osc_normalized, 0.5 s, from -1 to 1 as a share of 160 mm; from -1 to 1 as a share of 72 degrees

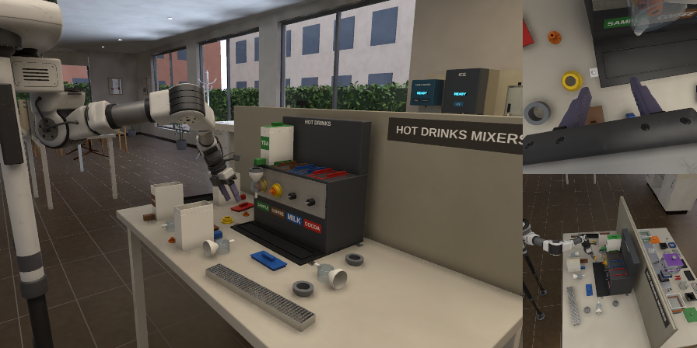R 784 -11 867, 38 -14 -91, 6 -98 17, 60. Base. Camera 91 -1110 1246, 59 78 -21, 80 -60 0

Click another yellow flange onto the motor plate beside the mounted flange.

[0.137, 0.455, -0.382, 0.112, 0.274, -0.063, -0.09, 0.000, 0.000, 0.000]
